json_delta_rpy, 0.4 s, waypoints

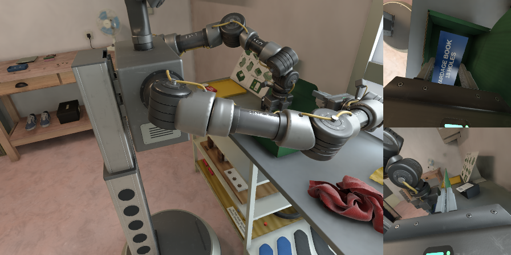R 656 -111 246, -11 99 0, 99 11 -11, 1. L 545 -14 108, -3 18 -98, 99 11 -1, 57. Base. Camera -10 -798 654, 20 83 -53, 96 -28 -7

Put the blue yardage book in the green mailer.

{"right": {"position": {"x": 0.3, "y": -0.3, "z": -1.9}, "rotation": {"roll": -0.3, "pitch": 0.2, "yaw": 0.0}, "grip": 0.00}, "left": {"position": {"x": 3.5, "y": -14.4, "z": -74.9}, "rotation": {"roll": -0.2, "pitch": -0.2, "yaw": -0.1}, "grip": 0.49}}
